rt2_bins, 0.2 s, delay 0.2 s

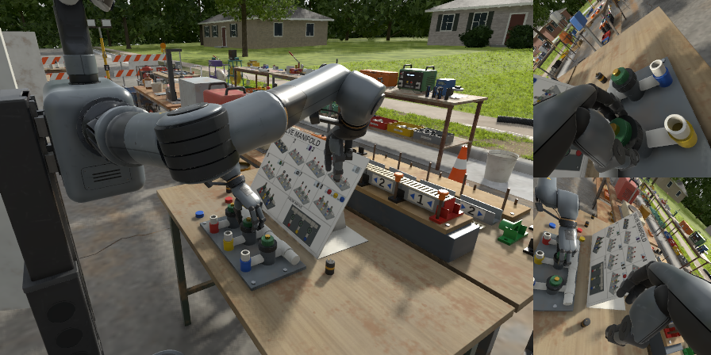R 521 -361 369, 0 0 -100, 54 84 0, 46, tips 17 16 124, 26 78 125, 6 78 125, -13 40 67. L 447 -47 82, 1 1 -100, -34 94 0, 51, tips 17 -14 124, 27 -80 125, 6 -82 125, -13 -41 59. Base. Camera -14 -903 665, 49 78 -39, 85 -53 0

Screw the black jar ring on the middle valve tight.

0 128 128 128 128 128 128 134 128 128 128 128 128 128 128 128 128 128 128 128 129 129 128 128 128 62 159 128 128 128 128 128 128 128 128 128 128 128 128 128 128 128
